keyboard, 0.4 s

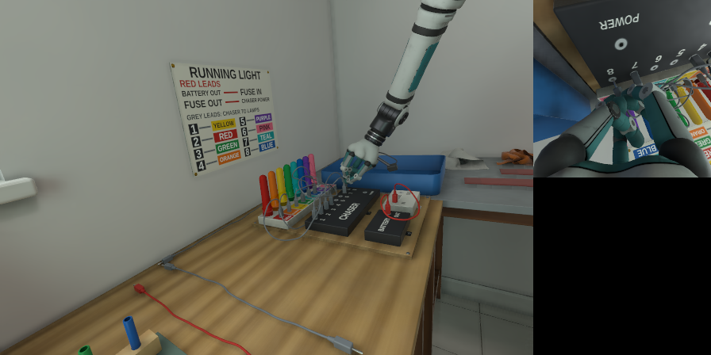R 235 252 827, -56 81 16, -81 -58 10, 23, tips 0 31 92, 8 0 141, 9 -6 122, 7 -15 110, -14 -3 145. Base. Camera 319, -3 24 97, 99 13 0

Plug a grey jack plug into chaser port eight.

> d4 f3 s1 i1 j3
